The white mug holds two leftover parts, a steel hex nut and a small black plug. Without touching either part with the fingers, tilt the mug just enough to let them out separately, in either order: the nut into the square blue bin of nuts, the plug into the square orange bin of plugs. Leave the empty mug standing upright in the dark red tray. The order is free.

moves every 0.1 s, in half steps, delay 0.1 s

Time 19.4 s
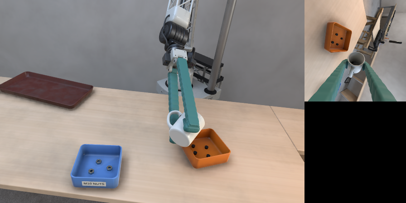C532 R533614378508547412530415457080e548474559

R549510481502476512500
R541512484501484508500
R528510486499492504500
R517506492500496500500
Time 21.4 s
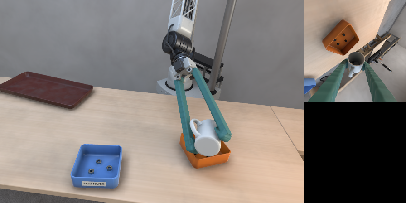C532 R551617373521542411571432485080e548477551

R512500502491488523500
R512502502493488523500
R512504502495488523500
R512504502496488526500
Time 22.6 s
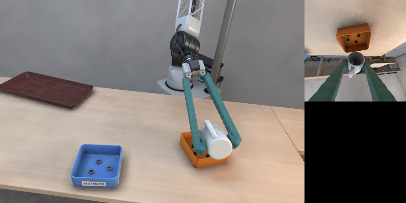C532 R559620373521547414597481513080e551477550

R516504504496486526500
R514504504496486526500
R514504504495486523500
R514504504493486523500
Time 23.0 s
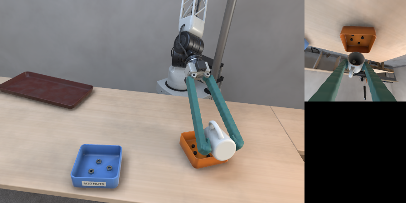C532 R562622374521548415597500523080e553477550

R514506504493486523500
R513506506493486523500
R513504506493488523500
R511504506491488523500
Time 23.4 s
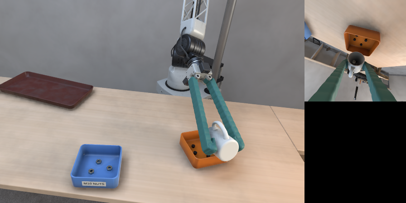C532 R565623375521546414593519533080e554477549

R509504505491488521500
R507504505491490517500
R505502505494494511500
R504500503497496508500
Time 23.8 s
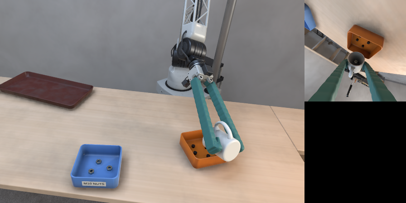C532 R567624376521544413586534538080e554478548

hold
hold
hold
R498500500501502496500
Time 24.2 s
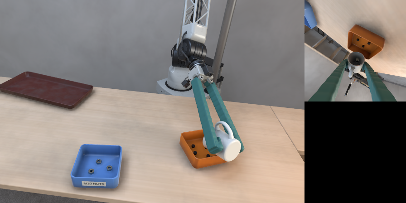C532 R568625376521543412585537539080e555478548

R496500499503504492500
R494502497506506487500
R490500497509510483500
R486500496511512479500
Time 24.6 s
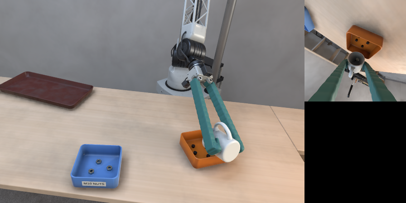C532 R567625375521545413589529536080e554478547

R486498496509514477500
R486500496509514477500
R488500496507514477500
R486498496507514477500
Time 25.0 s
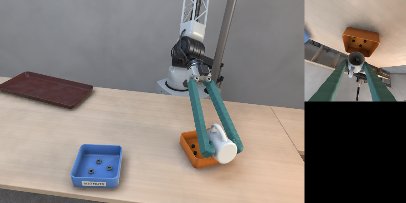C532 R564626374521547414595511529080e553478548

R486498496505514477500
R486496498505512477500
R486496498505512477500
R486496500504514474500
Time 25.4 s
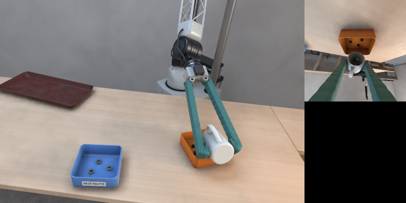C532 R561625374521547414598492519080e552478547

R486496500502514474500
R486494500501514476500
R486494500501512476500
R488494500501512476500
